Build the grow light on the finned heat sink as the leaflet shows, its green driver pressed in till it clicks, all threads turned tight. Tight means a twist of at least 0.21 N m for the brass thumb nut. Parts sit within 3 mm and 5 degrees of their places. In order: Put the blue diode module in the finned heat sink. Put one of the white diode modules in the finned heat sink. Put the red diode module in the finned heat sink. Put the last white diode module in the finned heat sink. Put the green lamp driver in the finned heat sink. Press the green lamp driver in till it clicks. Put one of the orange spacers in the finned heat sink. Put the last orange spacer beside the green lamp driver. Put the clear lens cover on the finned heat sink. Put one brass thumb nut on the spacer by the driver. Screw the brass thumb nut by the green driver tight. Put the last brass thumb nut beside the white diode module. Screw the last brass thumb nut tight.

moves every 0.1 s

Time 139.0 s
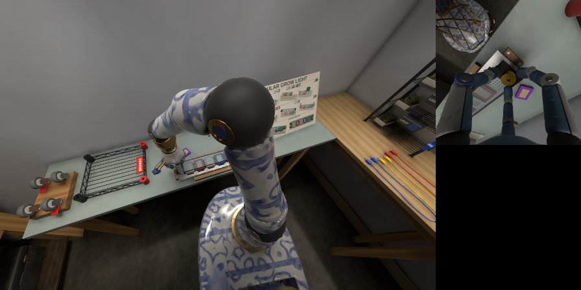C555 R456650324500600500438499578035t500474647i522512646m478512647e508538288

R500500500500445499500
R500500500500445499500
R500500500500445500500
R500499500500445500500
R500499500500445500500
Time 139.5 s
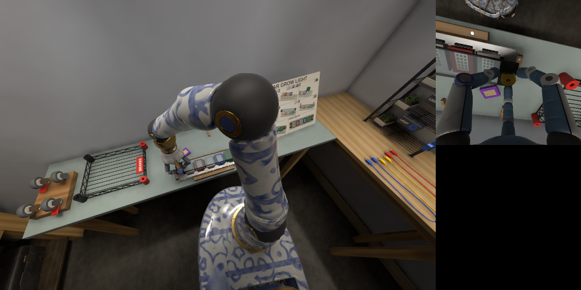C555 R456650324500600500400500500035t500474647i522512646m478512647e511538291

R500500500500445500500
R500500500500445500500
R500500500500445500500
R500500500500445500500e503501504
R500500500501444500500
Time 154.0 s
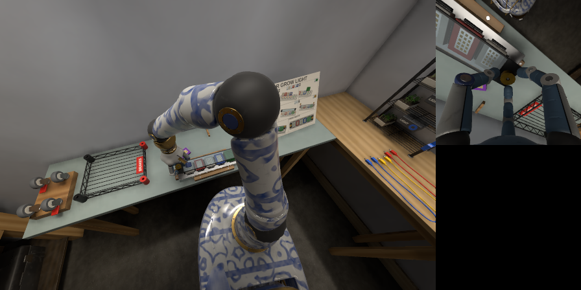C555 R455650324500600500409500459035t500474647i522513646m478513647e512538293

R500500500500445499500
R500500500500446500500
R500500500500446500500e504501505
R501500500500446500500t500503500i498499500m503499500
R500500499501445500500t500505500i496498500m505498500
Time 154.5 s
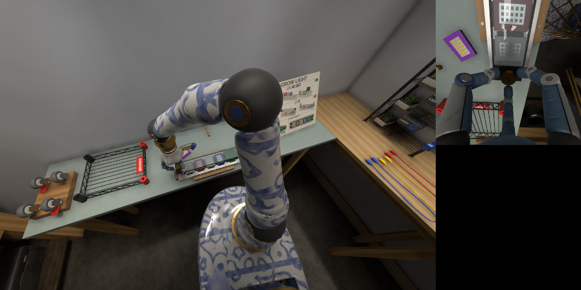C555 R456650324500600500494500400035t500475647i522513646m478513647e514539296

R500500500501448500500t500505500
R500500500500462500500t500504500i496498500m504497500
R500500500500478500500t500503499i497498499m503498499
R500499500500491501500t500507497i491495496m509495496
R500499500500497500500t500511495i487491493m513493493
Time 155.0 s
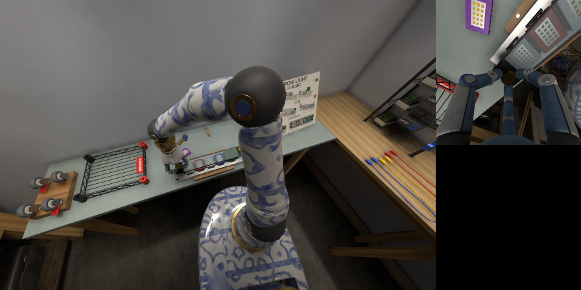C555 R456651324500600500550500413025t500480647i518511647m483510647e516540299

Ri487491493m513493493
hold
R500499500500502501500
R500499500500509501500
R500499500500518500500
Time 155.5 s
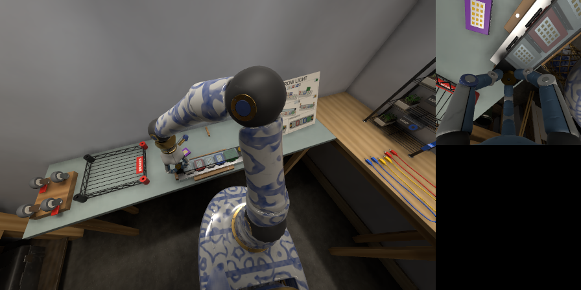C555 R456651324500600500547500412022t500481646i518510646m484510646e516540299

R500499500500534500500
R500499500499548500500
R500499500499555500500t500510495i486492492m512492493
R500499500500557500500t500511495i485492492m513492493
R501499499500557500500
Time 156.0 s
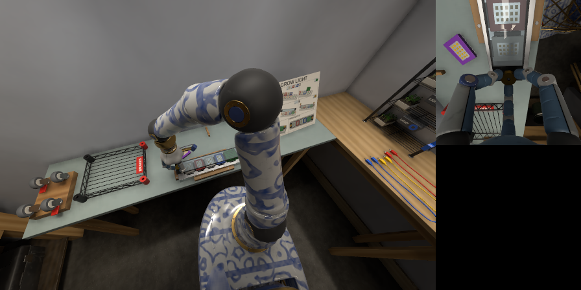C555 R456651324500600500476500403022t500481646i518510646m484509646e513539295

R501499499500556500500
R500499500499556500500
R500499500499556500500
R500499500500557500500
R500499500500557500500
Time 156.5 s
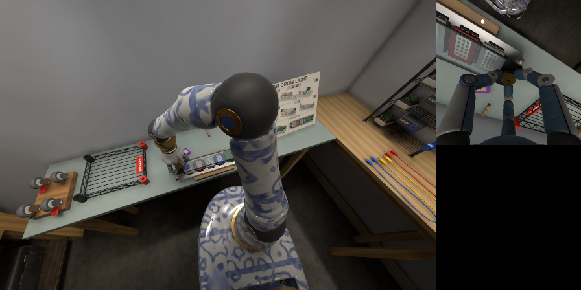C555 R456651324500600500405500470022t500481646i517510646m484509646e511538291

R500499500500556500500
R500499500499556500500
R500499500500556500500
R500499500500557500500
R500499500500556500500
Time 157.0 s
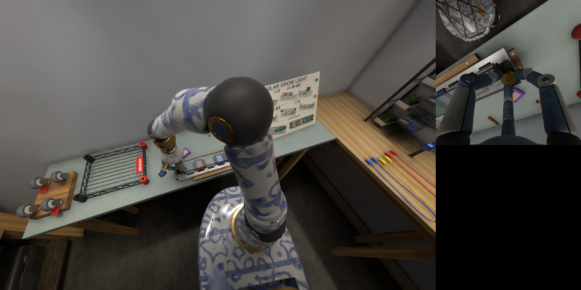C555 R456651324500600500432500573022t500481646i517510646m484509646e508538288

R499499500500556501500
R499499500500556501500
R500499500500557500500
R500499500500557500500
R500499500500556500500
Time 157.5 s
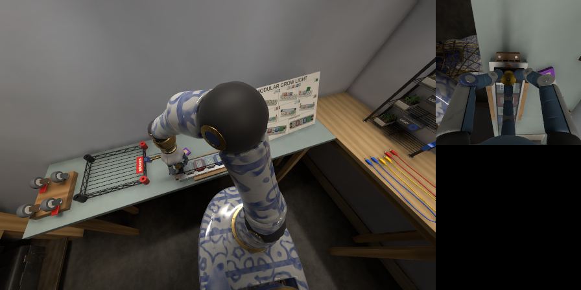C555 R456651324500600500527500596022t500481646i517510646m484509646e506538285

R500499500500556500500
R500499500500557500500
R500499500501557500500
R500499500501556500500
R500499501500556500500
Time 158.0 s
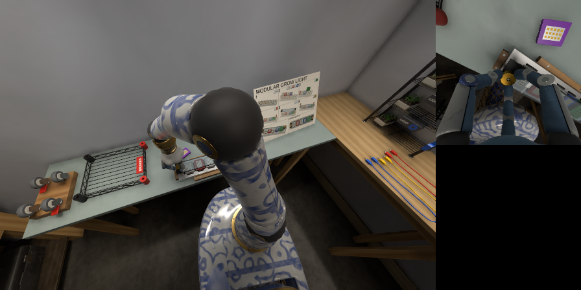C555 R456651324500600500596500527022t500481646i517510646m484509646e504538282

R500499501500553500500
R500499501500539500500
R501499500501523500500
R501499501501510500500t500509496i489492494m512494494
Rt500511495i488492493m513493493
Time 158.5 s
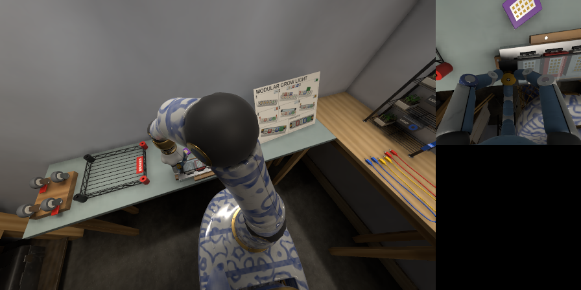C555 R456651324500600500595500467022t500481646i517510646m484509646e502538280

Ri487491493m514493493
hold
R501499501500499500500t500508496i490493495m511494495
R500499501500496500500t500503499i497498499m504498499
R500498501500491500500t500499500i501500500m499500500
R500498501500480500500t500499500i501500500m499501500
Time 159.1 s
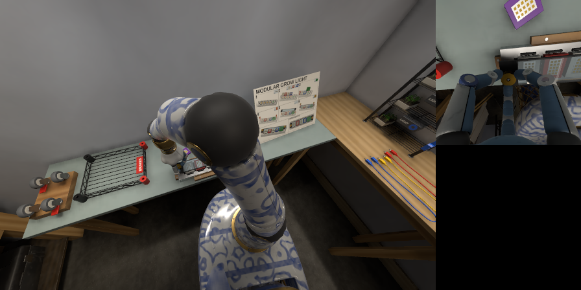C555 R455651324500600500595500470023t500480646i517511646m483509647e502538281

R500499500500469500500t500498500i502501500m499501500
R501500500500457500500t500497500i502501500m499501499
R501500500500448500500t500497500i503502500m498502499
R500500500500444499500i502501500
R500500500500443499500t500498500i502501500m498502500
